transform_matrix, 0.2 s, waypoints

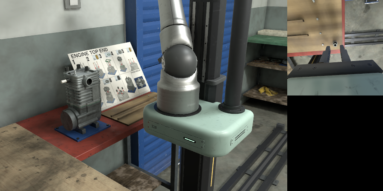R -319 -268 799, 0 0 -100, -100 -1 0, 29. Base. Camera 806 509 1273, -71 -62 -35, -65 76 -1
matrix: 0.007 -1.000 -0.001 -0.319 -1.000 -0.007 0.002 -0.268 -0.002 0.001 -1.000 0.799; gripper: 0.029
base: 0.000 0.000 0.000

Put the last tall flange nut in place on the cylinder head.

matrix: -0.002 -1.000 -0.001 -0.319 -1.000 0.002 0.002 -0.268 -0.002 0.001 -1.000 0.785
